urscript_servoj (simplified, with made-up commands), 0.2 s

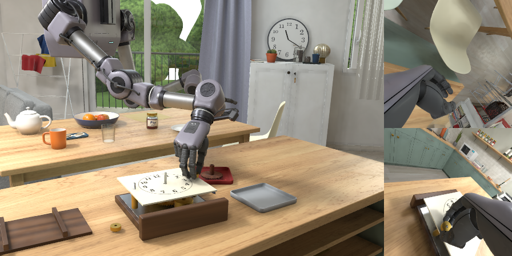R joints 47 6 41 -33 -93 98, 606 -437 945, 0 0 -100, -21 -98 0, 20, tips 15 28 124, 22 63 125, 5 63 126, -12 42 56, -28 40 51. L joints 4 4 111 154 69 34, 558 308 999, 84 55 4, -3 -2 100, 17, tips 15 -31 124, 22 -62 125, 5 -63 125, -12 -63 121, -32 -64 109. Torso joints 537. Base. Camera 891 -1374 1301, -29 93 -23, 95 31 2
right: servoj([0.8119, 0.0980, 0.7173, -0.5699, -1.6231, 1.7063])
right: rq_move(202)
right: set_thumb([0.015, 0.028, 0.124])
right: set_index([0.022, 0.063, 0.125])
right: set_middle([0.005, 0.063, 0.126])
right: set_ring([-0.012, 0.042, 0.056])
right: set_little([-0.028, 0.040, 0.051])
left: servoj([0.0752, 0.0706, 1.9410, 2.6939, 1.1997, 0.5869])
left: rq_move(211)
left: set_thumb([0.015, -0.031, 0.124])
left: set_index([0.022, -0.062, 0.125])
left: set_middle([0.005, -0.063, 0.125])
left: set_ring([-0.012, -0.063, 0.121])
left: set_little([-0.032, -0.064, 0.109])
set_torso([0.537])
set_base([0.000, 0.000, 0.0000])

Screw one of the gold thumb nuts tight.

right: servoj([0.6426, 0.1198, 1.0212, -0.5259, -1.4994, 1.3129])
right: rq_move(201)
right: set_thumb([0.014, 0.028, 0.124])
right: set_little([-0.028, 0.039, 0.051])
left: set_index([0.021, -0.062, 0.125])
left: set_middle([0.005, -0.064, 0.125])
left: set_little([-0.032, -0.063, 0.109])
